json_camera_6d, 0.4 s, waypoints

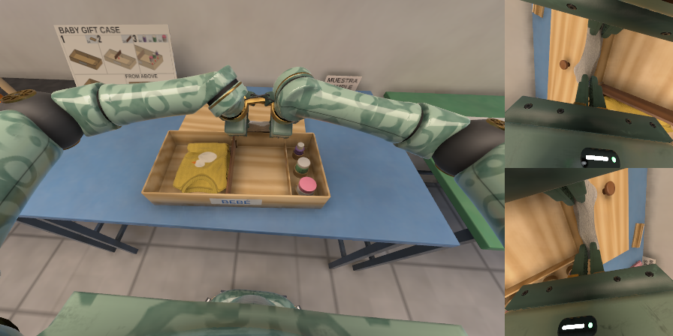R 63 -131 537, -9 2 100, 5 -100 2, 6. L -21 -134 534, 16 3 99, -6 100 -2, 4. Base. Head 4 54. Camera 487, 0 -59 -81
{"right": {"position": [0.063, -0.131, 0.537], "rotation": [-0.995, -0.048, -0.091, 0.046, -0.999, 0.022], "gripper": 0.006}, "left": {"position": [-0.021, -0.134, 0.534], "rotation": [0.985, 0.056, -0.166, -0.059, 0.998, -0.017], "gripper": 0.004}, "base": [0.000, 0.000, 0.000], "head": [0.069, 0.941]}

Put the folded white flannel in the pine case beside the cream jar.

{"right": {"position": [0.056, -0.005, 0.529], "rotation": [-0.994, -0.070, -0.088, 0.054, -0.984, 0.169], "gripper": 0.005}, "left": {"position": [-0.028, -0.008, 0.528], "rotation": [0.985, 0.035, -0.166, -0.061, 0.987, -0.151], "gripper": 0.000}, "base": [0.000, 0.000, 0.000], "head": [0.067, 0.941]}
